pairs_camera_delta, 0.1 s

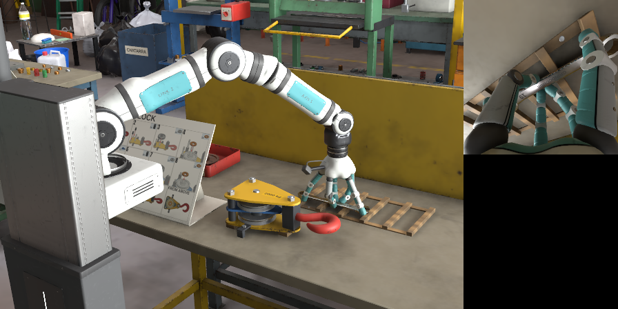R 312 139 1882, 4 93 36, 58 -31 75, 18, tips 0 -17 146, 91 -30 144, 9 14 146, -9 14 146, -100 -32 140. Base. Camera 833, -4 -93 -35

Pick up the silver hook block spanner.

position x=+0 y=+0 z=+0 grip=-15 thumb thumb_x=+0 thumb_y=+13 thumb_z=-7 index index_x=-3 index_y=+1 index_z=+1 middle middle_x=-4 middle_y=-10 middle_z=-5 ring ring_x=+4 ring_y=-10 ring_z=-5 little little_x=+0 little_y=+0 little_z=+1 | base forward=+0 left=+0 turn_left=+0.0
